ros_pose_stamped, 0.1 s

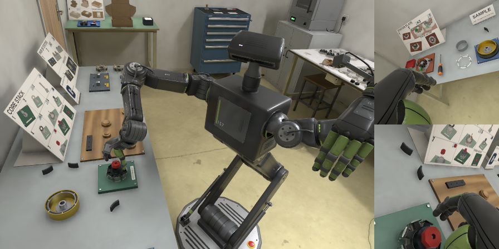R 501 -212 77, 0 0 -100, 23 -97 0, 71, tips 14 3 124, 24 89 126, 7 90 125, -10 40 60, -22 40 54. L 283 404 437, 0 0 -100, -100 0 0, 96, tips 15 12 123, 21 -106 124, 4 -106 125, -13 -107 122, -28 -104 102. Base. Camera 804 495 774, -57 -60 -56, -76 65 7
right_pose: {position: {x: 0.5015, y: -0.2122, z: 0.0772}, orientation: {x: 0.993, y: 0.114, z: 0.000, w: 0.001}}
right_gripper: {position: 0.0713}
right_thumb: {thumb_x: 0.0138, thumb_y: 0.0034, thumb_z: 0.1242}
right_index: {index_x: 0.0237, index_y: 0.0891, index_z: 0.1259}
right_middle: {middle_x: 0.0069, middle_y: 0.0903, middle_z: 0.1250}
right_ring: {ring_x: -0.0098, ring_y: 0.0403, ring_z: 0.0601}
right_little: {little_x: -0.0217, little_y: 0.0404, little_z: 0.0541}
left_pose: {position: {x: 0.2826, y: 0.4041, z: 0.4373}, orientation: {x: 0.707, y: -0.707, z: 0.000, w: 0.001}}
left_gripper: {position: 0.0960}
left_thumb: {thumb_x: 0.0150, thumb_y: 0.0120, thumb_z: 0.1231}
left_index: {index_x: 0.0211, index_y: -0.1056, index_z: 0.1242}
left_middle: {middle_x: 0.0040, middle_y: -0.1062, middle_z: 0.1253}
left_ring: {ring_x: -0.0126, ring_y: -0.1069, ring_z: 0.1215}
left_little: {little_x: -0.0282, little_y: -0.1044, little_z: 0.1022}
base: {forward: 0.0000, left: 0.0000, turn_left: 0.000}

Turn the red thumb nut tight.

right_pose: {position: {x: 0.4889, y: -0.2140, z: 0.1163}, orientation: {x: 0.993, y: 0.114, z: 0.000, w: 0.001}}
right_gripper: {position: 0.0738}
right_thumb: {thumb_x: 0.0143, thumb_y: 0.0022, thumb_z: 0.1243}
right_index: {index_x: 0.0237, index_y: 0.0908, index_z: 0.1252}
right_middle: {middle_x: 0.0062, middle_y: 0.0921, middle_z: 0.1246}
right_ring: {ring_x: -0.0099, ring_y: 0.0406, ring_z: 0.0626}
right_little: {little_x: -0.0208, little_y: 0.0396, little_z: 0.0572}
left_pose: {position: {x: 0.2823, y: 0.4043, z: 0.4374}, orientation: {x: 0.707, y: -0.707, z: 0.000, w: 0.000}}
base: {forward: -0.0001, left: 0.0000, turn_left: 0.000}
